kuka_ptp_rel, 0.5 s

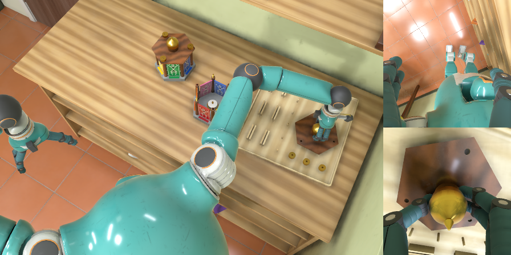R joints 88 63 126 88 91 81 -97, 94 -715 39, -1 1 -100, -81 58 1, 35, tips 0 -27 145, 12 25 146, -12 26 147. L joints 130 72 -58 121 -47 106 -1, 301 146 376, 0 0 -100, 0 -100 0, 126, tips 0 75 145, 12 -74 147, -12 -74 147. Torso joints 437. Base. Camera -225 -51 1257, 41 -19 -89, -47 -88 -3

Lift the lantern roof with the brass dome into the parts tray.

R: PTP_REL {A1 -0.89, A2 -0.20, A3 1.65, A4 -0.31, A5 0.56, A6 -1.03, A7 0.08}
R: GRIP(35.4)
R: SET_thumb({thumb_x 0.0, thumb_y -23.9, thumb_z 7.4})
R: SET_index({index_x 0.0, index_y 18.1, index_z 5.1})
R: SET_middle({middle_x 0.0, middle_y 19.1, middle_z 6.0})
L: PTP_REL {A1 0.01, A2 -0.06, A3 -0.02, A4 -0.04, A5 -0.02, A6 0.00, A7 0.01}
